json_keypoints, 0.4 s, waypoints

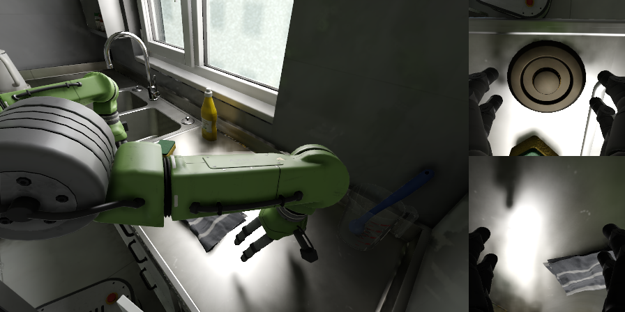R 610 -221 68, 2 25 -97, -100 4 -1, 126, tips 18 -72 147, 18 72 147, -18 72 147, -18 -72 147. L 323 279 35, -4 -1 -100, -27 96 0, 114, tips 18 66 148, 18 -64 148, -18 -64 148, -18 63 148. Camera 380 -439 513, 40 71 -59, 89 -46 5
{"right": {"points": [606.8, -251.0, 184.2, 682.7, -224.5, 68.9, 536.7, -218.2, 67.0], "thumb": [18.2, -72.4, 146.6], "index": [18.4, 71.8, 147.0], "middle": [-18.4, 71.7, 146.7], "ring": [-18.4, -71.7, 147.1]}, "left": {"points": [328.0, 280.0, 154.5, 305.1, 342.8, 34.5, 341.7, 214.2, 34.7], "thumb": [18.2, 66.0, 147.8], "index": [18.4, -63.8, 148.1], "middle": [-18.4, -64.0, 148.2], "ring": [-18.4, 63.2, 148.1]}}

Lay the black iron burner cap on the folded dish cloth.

{"right": {"points": [606.9, -251.3, 184.1, 682.7, -224.8, 68.9, 536.8, -218.4, 67.0], "thumb": [18.2, -72.3, 146.7], "index": [18.4, 71.7, 147.0], "middle": [-18.4, 71.6, 146.8], "ring": [-18.4, -71.6, 147.2]}, "left": {"points": [325.0, 279.3, 134.0, 302.5, 345.4, 14.0, 340.5, 210.9, 14.2], "thumb": [18.2, 67.0, 147.8], "index": [18.4, -69.5, 146.0], "middle": [-18.4, -70.2, 145.8], "ring": [-18.4, 70.1, 145.8]}}
